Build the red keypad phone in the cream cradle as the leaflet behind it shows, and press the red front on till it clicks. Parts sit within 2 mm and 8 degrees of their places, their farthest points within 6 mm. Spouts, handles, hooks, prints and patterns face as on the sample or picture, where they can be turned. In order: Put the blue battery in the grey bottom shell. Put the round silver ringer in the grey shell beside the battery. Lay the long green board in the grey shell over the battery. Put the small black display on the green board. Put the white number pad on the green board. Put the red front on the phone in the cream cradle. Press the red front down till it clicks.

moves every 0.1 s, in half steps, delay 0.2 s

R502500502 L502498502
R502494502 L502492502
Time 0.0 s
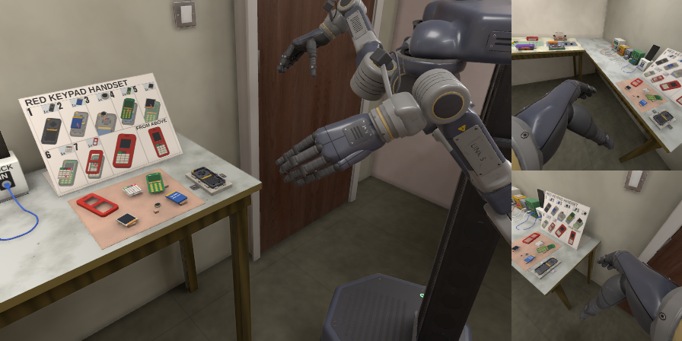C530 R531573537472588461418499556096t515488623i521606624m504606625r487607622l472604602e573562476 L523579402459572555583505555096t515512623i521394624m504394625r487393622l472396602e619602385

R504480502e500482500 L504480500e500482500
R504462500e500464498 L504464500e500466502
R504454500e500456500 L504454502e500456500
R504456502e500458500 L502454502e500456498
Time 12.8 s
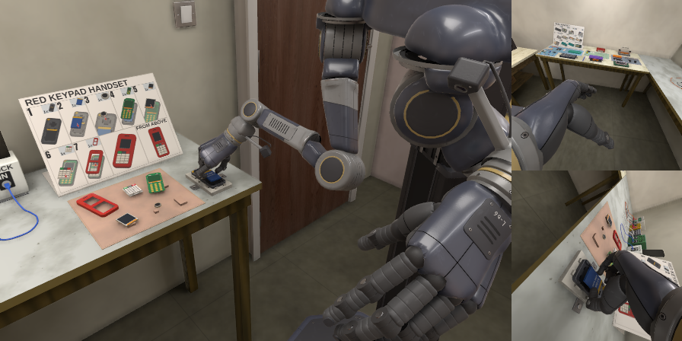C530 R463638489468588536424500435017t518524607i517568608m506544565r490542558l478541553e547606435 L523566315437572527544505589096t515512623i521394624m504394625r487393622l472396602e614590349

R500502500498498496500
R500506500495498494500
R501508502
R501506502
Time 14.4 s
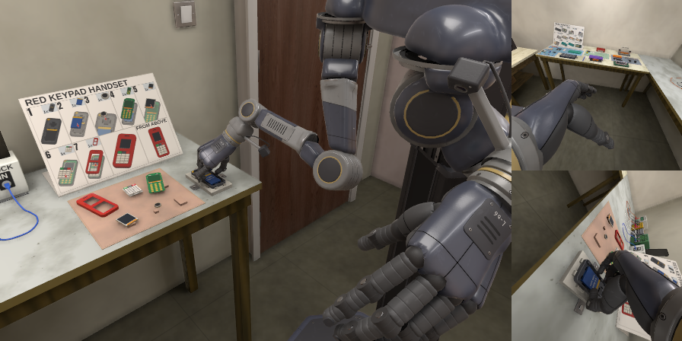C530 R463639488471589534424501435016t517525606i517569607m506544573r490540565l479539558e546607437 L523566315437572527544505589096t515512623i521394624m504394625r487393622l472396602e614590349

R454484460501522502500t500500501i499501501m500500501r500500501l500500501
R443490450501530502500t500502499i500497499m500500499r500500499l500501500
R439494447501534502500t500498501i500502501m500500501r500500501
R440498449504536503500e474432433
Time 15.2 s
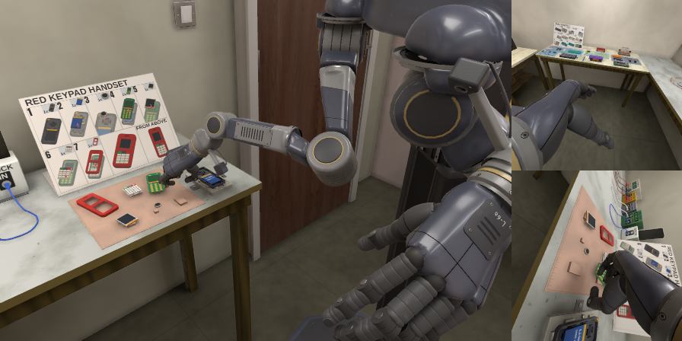C530 R441635470487588546404500473014t517526606i518568608m506544574r490540566l479539559e536584415 L523566315437572527544505589096t515512623i521394624m504394625r487393622l472396602e614590349

R450524457502524504500e458450487
R469528473501514502500e480500505
R489526490501508502500e498520510
R500516500e503514507
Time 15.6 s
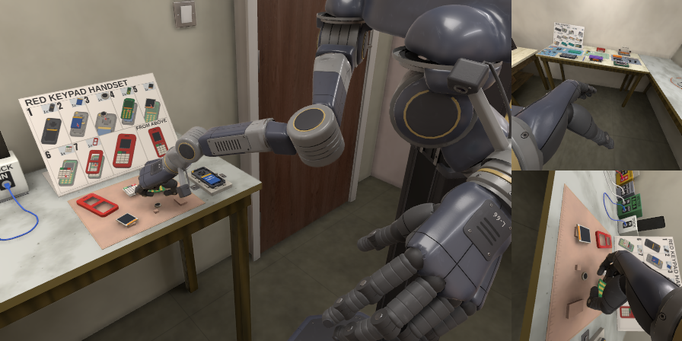C530 R430640461495587549400499491015t517526606i518568608m506544574r490540566l479539559e527573411 L523567315437572527544505589096t515512623i521394624m504394625r487393622l472396602e614590349

hold
hold
hold
hold
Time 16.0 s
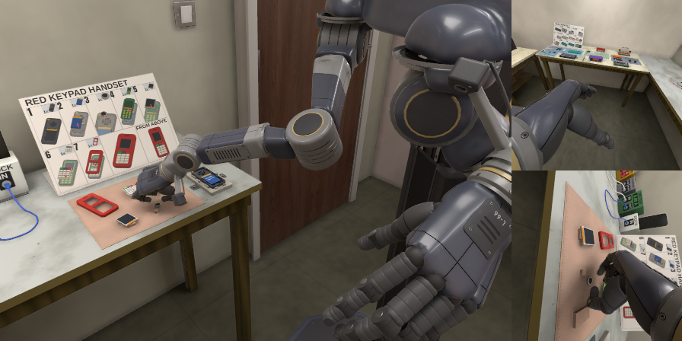C530 R430642461495587549400498492015t517526606i518568608m506544574r490540566l479539559e527575412 L523567315437572527544505589096t515512623i521394624m504394625r487393622l472396602e614590349

R501508502
R501514502
R502514504
R504510503
R503506501
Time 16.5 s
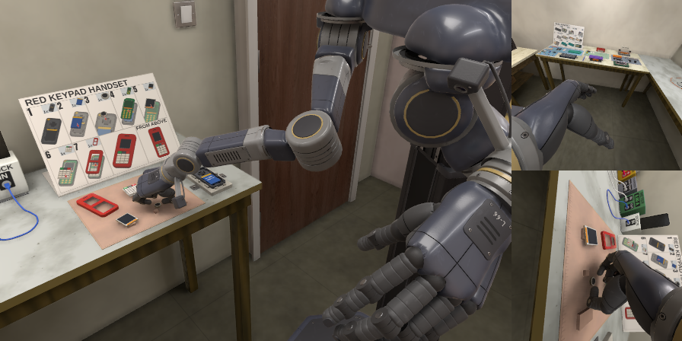C530 R430644461495587549400498492015t517526606i518568608m506544574r490540566l479539559e527576413 L523567315437572527544505589096t515512623i521394624m504394625r487393622l472396602e614590349

hold
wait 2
Rt500505500i500495500
hold
Ri500495500
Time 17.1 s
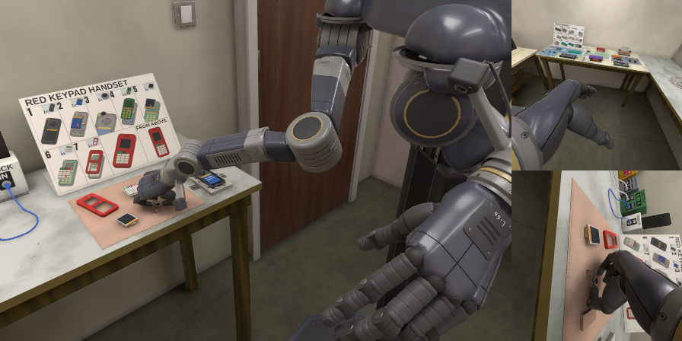C530 R430645461495587549400498492014t517526606i518567608m506544574r490540566l479539559e528577413 L523567315437572527544505589096t515512623i521394624m504394625r487393622l472396602e614590349

Rt500502500i500495500
Rt500501500i500495500
Rt500502500i500495500
Ri500497500
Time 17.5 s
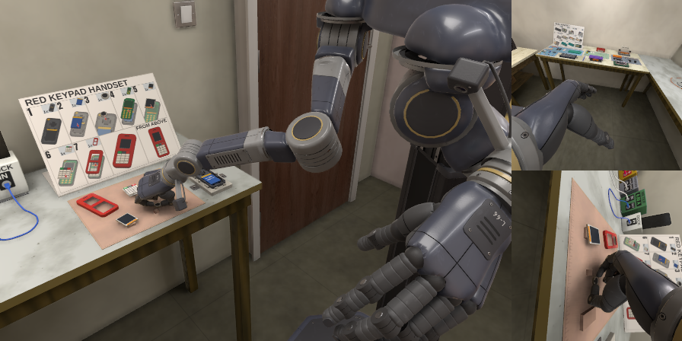C530 R430645461495587549400498492006t517531606i518561608m506544574r490540566l479539559e528577413 L523567315437572527544505589096t515512623i521394624m504394625r487393622l472396602e614590349

Rt500501499i500498499m500500499r500500499
Rt501502498i501497498m500500497r500500497l501501498
hold
R502494504t501504498i501495498m500500497r500500497l501500497
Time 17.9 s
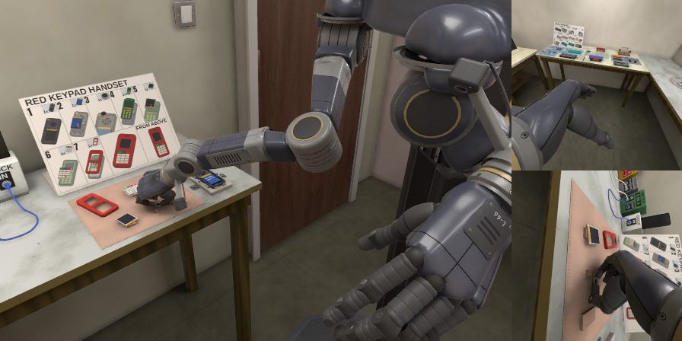C530 R430645461495587549400498492005t517531607i518559608m506544573r490540566l479539559e527577413 L523567315437572527544505589096t515512623i521394624m504394625r487393622l472396602e614590349

R502482504m500500497r500500497l500500498
R507468510m500500497r500500497l500500498
R517454525t500502499i501496498m500500497r500500497l500500498
R531456545r500501498l500501498
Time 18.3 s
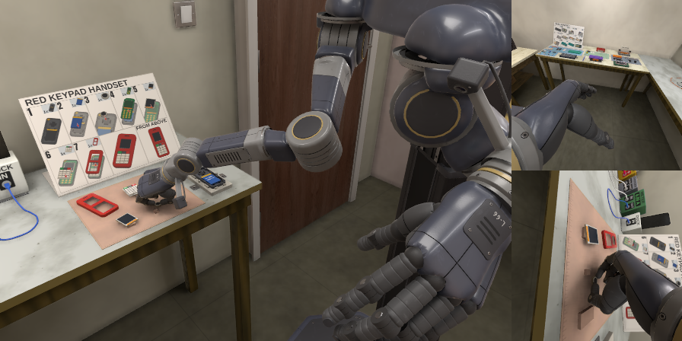C530 R430642461495587549400498492005t518532606i518560609m506544569r490540562l479539556e528575412 L523567315437572527544505589096t515512623i521394624m504394625r487393622l472396602e614590349

R546472567l500501499
R554486580499500498500i500496498e515528508
R556494584e515542517
R556500584e518552527
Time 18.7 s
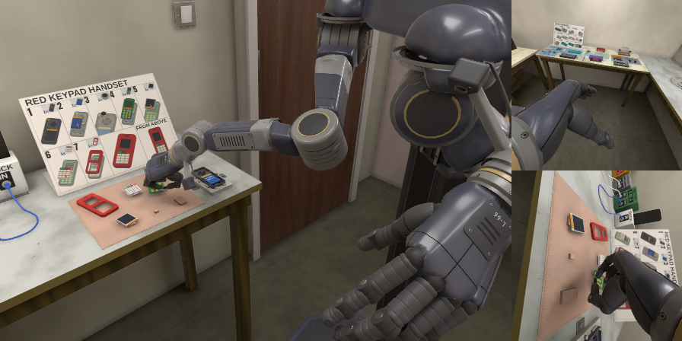C530 R438635472495587549400498492005t518532607i519560609m506544567r490541560l479540554e531577412 L523567315437572527544505589096t515512623i521394624m504394625r487393622l472396602e614590349

R556500584
R551504578
R543510566
R532516549
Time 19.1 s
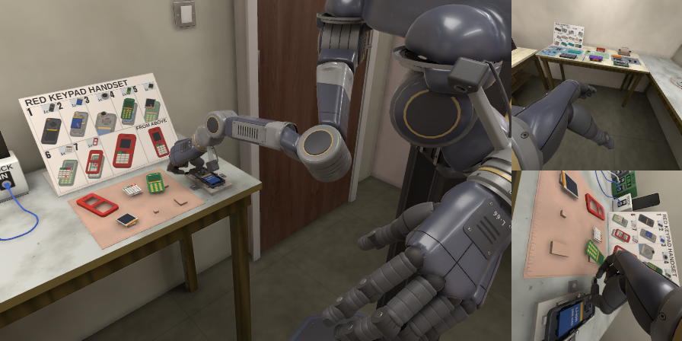C530 R450635490495587549400499492005t518532607i518560608m506544567r490541560l479540554e535589419 L523567315437572527545505589096t515512623i521394624m504394625r487393622l472396602e614590349

R520520528
R508518512
hold
hold
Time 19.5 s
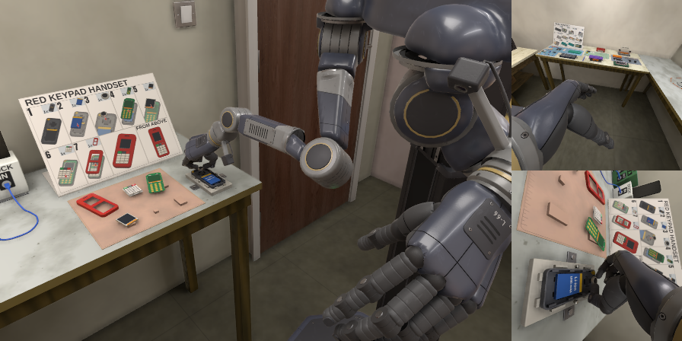C530 R456638499495587549400499492005t518532607i518560608m506544567r490541560l479540554e537595424 L523566315437572527544505589096t515512623i521394624m504394625r487393622l472396602e614590349

hold
R501504502
R500508500501500502500
R500510500
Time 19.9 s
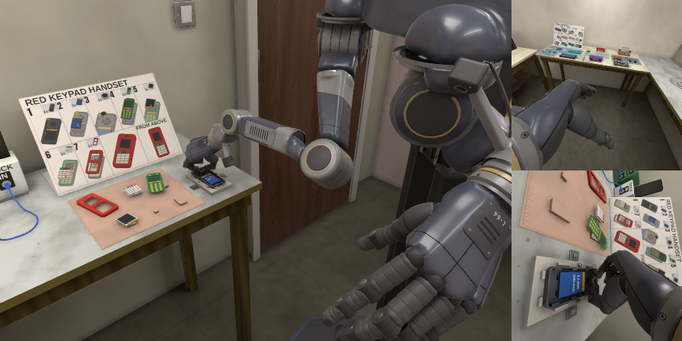C530 R456639499495587549400499492005t518532607i518560608m506544567r490541560l479540554e537595424 L523567315437572527544505589096t515512623i521394624m504394625r487393622l472396602e614590349

R501508502
hold
hold
hold
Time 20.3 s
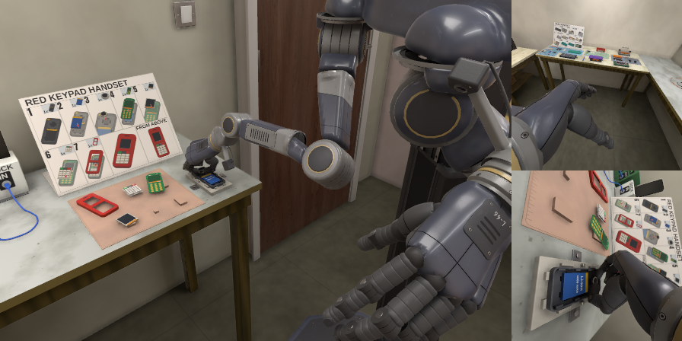C530 R456641499495587549400498492005t518532607i518560608m506544567r490541560l479540554e538596425 L523566315437572527544505589096t515512623i521394624m504394625r487393622l472396602e614590349

Rt499501499i500498499
R501498502t501500500i500499500
Rt500498500i500502500
Rt500497500i500503500
Ri499505500m500500501r500500501l500500501
Rm500500504r500500502l500500502
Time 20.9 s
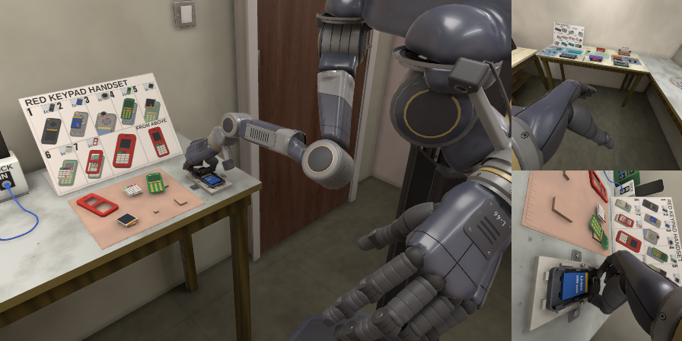C530 R456641499495587549400498492006t518531607i518560608m506544567r490541560l479540554e538596425 L523566315437572527544505589096t515512623i521394624m504394625r487393622l472396602e614590349

R501496502t499498500i499504499m500500505
R498486501497500499500t499494500i499507499m500500505r500500502l500500502
R489476496493498499500r500500502e474490497
R466474490485492496500m500500502l500500502e447488506
